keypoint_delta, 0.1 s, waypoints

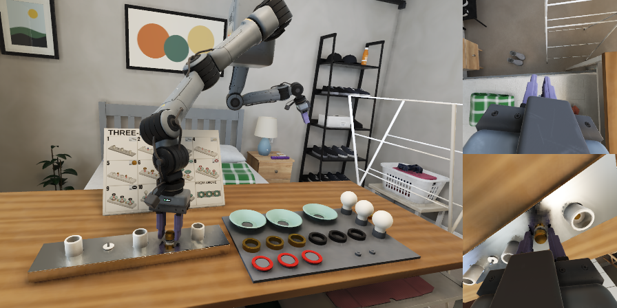R -135 394 620, 0 100 0, 100 0 -7, 33. L 471 176 1588, 46 87 17, 5 17 -98, 14. Base. Camera 446, 2 26 97, 100 -8 0

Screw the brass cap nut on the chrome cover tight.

R499500500513499500489499501 L500500500 B500500500
